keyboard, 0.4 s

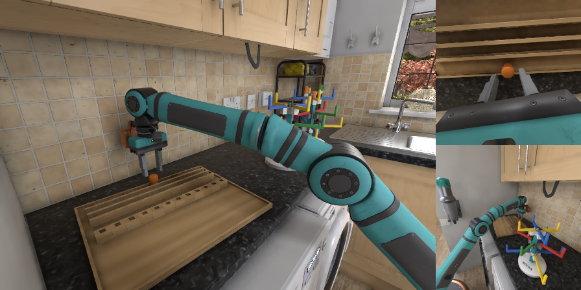R -226 292 630, 0 100 0, -64 0 -77, 45. Base. Camera 363, -1 31 95, 100 2 0

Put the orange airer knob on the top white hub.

> d1
